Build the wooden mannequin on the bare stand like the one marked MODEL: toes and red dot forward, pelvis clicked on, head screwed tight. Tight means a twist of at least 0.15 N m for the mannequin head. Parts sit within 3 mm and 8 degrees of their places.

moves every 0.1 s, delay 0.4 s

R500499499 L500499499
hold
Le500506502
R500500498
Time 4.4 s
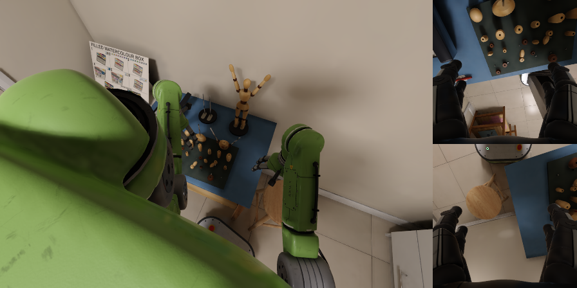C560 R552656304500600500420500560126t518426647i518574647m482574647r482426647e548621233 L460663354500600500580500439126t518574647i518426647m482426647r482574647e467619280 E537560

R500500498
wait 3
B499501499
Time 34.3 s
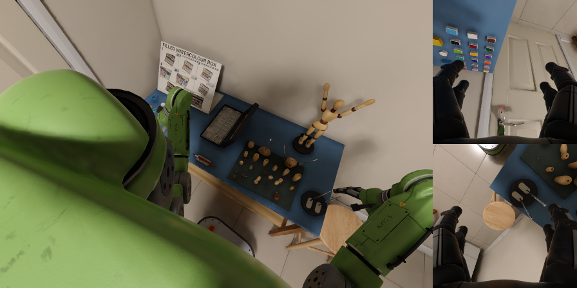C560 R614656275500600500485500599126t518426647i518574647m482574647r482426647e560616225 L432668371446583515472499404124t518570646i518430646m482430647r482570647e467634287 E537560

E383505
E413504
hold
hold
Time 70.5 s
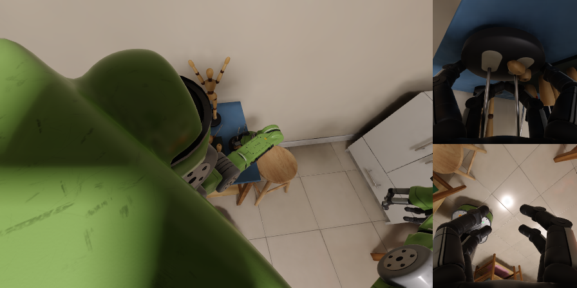C560 R654657277502600499582498443046t519469646i518531646m482531646r482469646e589595234 L527703369454581536438500422108t519559646i518435646m482495645r482505645e500629297 E555560

L503496479500514500500
L503497481500513499500
L502498483500511499500
L501500487500507500500
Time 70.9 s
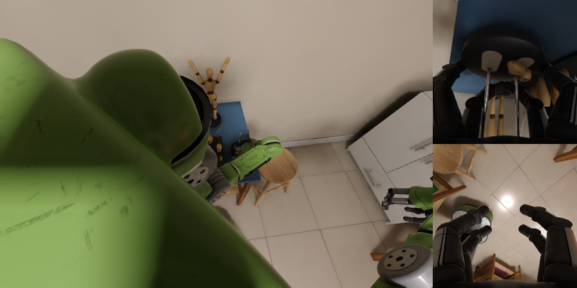C560 R654657277502600499582498443046t519469646i518531646m482531646r482469646e589595234 L530703361463581546422500437108t519559646i518435646m482495645r482505645e493631288 E555560

L501502492500505500500
L500504496
L500504497
hold
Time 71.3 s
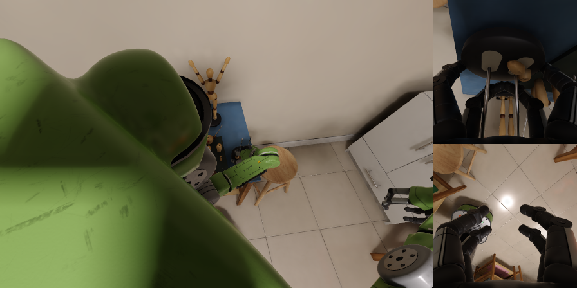C560 R654657277502600499582498443046t519469646i518531646m482531646r482469646e589595234 L531703354472581552412500452108t519559646i518435646m482495645r482505645e485631282 E555560

L500498498499500499500
hold
hold
hold
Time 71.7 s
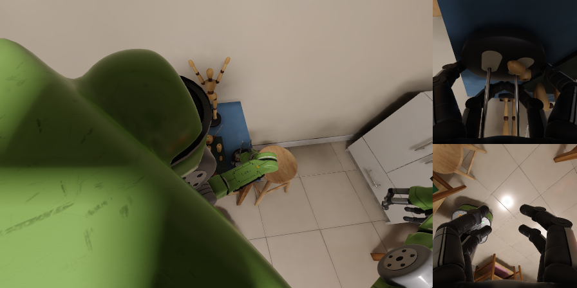C560 R654657277502600499582498443046t519469646i518531646m482531646r482469646e589595234 L531706352474581553410500456108t519559646i518435646m482495645r482505645e484632281 E555560

L499501499t500470500i501545499m500530480r500470480
Lt500489501i500515502m500511495r500489495
Lt500501500i500499500m500499500r500501500
Li500499500
Lt500502500i500499501m500499500r500501500
